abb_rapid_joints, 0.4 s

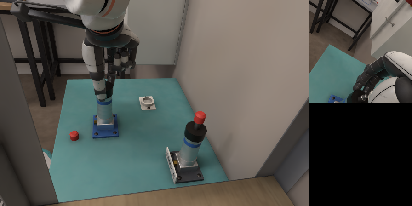R joints 26 25 73 -8 121 -157, 580 -123 139, 1 0 -100, 0 100 0, 36, tips 21 37 176, 34 94 178, 8 94 177, -14 60 80, -31 60 72. Torso joints 385. Camera 663 -579 450, 8 79 -61, 99 -2 11
MoveAbsJ [25.6,24.8,73.4,-7.9,121.0,-157.1], vmax, fine, tool0;
g_MoveTo 35.6;
Set_thumb [21.3,37.3,176.3];
Set_index [33.6,94.1,177.6];
Set_middle [8.1,94.3,177.5];
Set_ring [-14.5,59.9,79.7];
Set_little [-31.2,59.7,72.2];
Set_torso [385.2];

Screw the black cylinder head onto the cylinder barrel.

MoveAbsJ [25.6,24.8,73.8,-7.6,120.4,-157.0], vmax, fine, tool0;
g_MoveTo 20.7;
Set_thumb [23.3,65.2,168.0];
Set_index [31.8,80.5,174.0];
Set_middle [8.3,80.8,172.2];
Set_ring [-14.7,59.7,79.7];
Set_little [-30.4,59.4,72.4];
